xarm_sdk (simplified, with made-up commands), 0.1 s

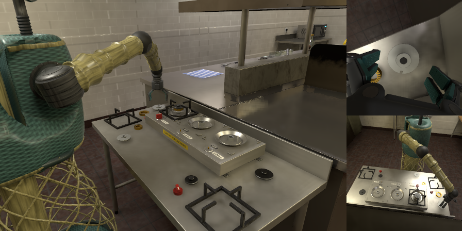R 862 250 899, 1 0 -100, 71 -71 1, 112. Base. Camera -172 -1105 1475, 60 70 -38, 75 -66 -3
arm.set_servo_cartesian([862.5, 249.5, 899.0, 179.6, -0.4, 45.1])
arm.set_gripper_position(848)
base.move(0.0, 0.0, 0.0)

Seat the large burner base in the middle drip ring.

arm.set_servo_cartesian([860.5, 249.8, 862.7, 179.6, -0.3, 45.1])
arm.set_gripper_position(847)
